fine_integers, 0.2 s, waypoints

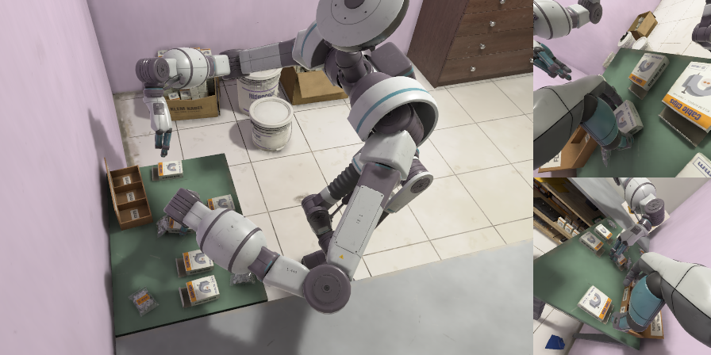R 688 -196 940, 16 -1 -99, 4 100 0, 44, tips 21 14 150, 22 102 151, 8 54 93. L 671 62 828, 24 -8 -97, 33 95 0, 62, tips 21 -17 153, 29 -99 154, 6 -99 154. Base. Camera 727 979 2036, -23 -63 -74, -95 31 3
68822,-19551,93984,644,29764,-109,4390,2081,1407,15015,2151,10234,15134,849,5440,9286,67067,6235,82753,4792,28497,-589,6207,2107,-1659,15324,2948,-9874,15435,555,-9937,15440,0,0,0

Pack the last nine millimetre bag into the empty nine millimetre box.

68824,-19523,93977,644,29764,-119,4354,2078,1388,15013,2174,10235,15110,851,5441,9272,67002,8540,82750,4788,28521,-578,4738,2166,-3005,15212,2920,-9027,15340,581,-9534,15412,12,6,1
